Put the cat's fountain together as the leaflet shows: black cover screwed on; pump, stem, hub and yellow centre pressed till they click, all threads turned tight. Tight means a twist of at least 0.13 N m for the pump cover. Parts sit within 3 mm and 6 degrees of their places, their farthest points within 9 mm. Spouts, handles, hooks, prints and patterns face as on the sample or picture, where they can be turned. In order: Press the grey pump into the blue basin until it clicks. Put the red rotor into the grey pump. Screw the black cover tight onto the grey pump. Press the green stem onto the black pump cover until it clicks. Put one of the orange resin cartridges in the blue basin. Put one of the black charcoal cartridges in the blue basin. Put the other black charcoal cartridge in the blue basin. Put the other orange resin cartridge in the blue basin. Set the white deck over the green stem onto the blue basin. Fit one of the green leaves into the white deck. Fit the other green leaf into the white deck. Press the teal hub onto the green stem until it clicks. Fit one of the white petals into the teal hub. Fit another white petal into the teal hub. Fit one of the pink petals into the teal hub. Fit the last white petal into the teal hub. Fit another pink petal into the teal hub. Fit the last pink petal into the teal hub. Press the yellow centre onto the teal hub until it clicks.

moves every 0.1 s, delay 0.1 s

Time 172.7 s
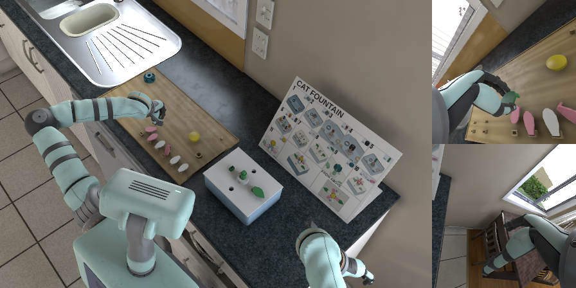C554 R573749336500600500600500493081t513490603i518589604m503590605e556727266 L448796494496600502462500407023t513479604i520445605m506443605e371740445

L542493467500509500500
L542494466500509501500
L542493466500509501500
L541493467500509500500
L541493467500509500500
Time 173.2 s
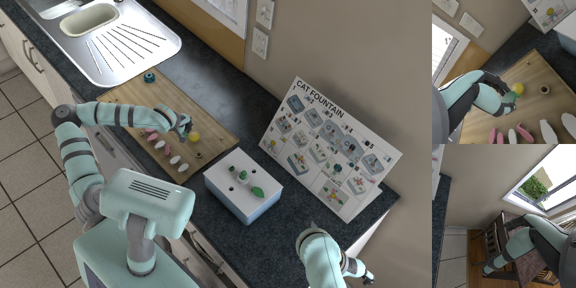C554 R573749336500600500600500493081t513490603i518589604m503590605e556727266 L472793476495600503447500415023t513479604i520445605m506443605e385748455

L542493467500509500500
L542494467500509500500
L541494467500509500500
L540493467500509500500
L538494469501508500500
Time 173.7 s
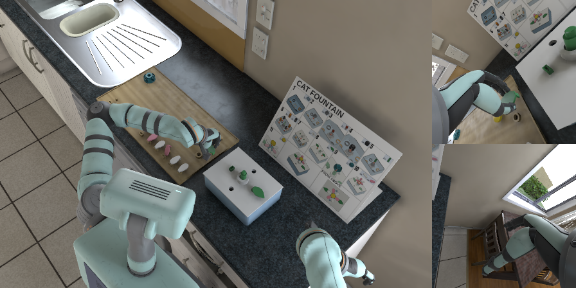C554 R574749336500600500600500493081t513490603i518589604m503590605e556727266 L496790458495600504433499426023t513479604i520445605m506443605e409752463

L534495473501508500500
L523499481500506500500
L512503489t501484496i499506499m499509497
L504503495500501499500t501486497m499508497
Lt501487497i499505499m499507497
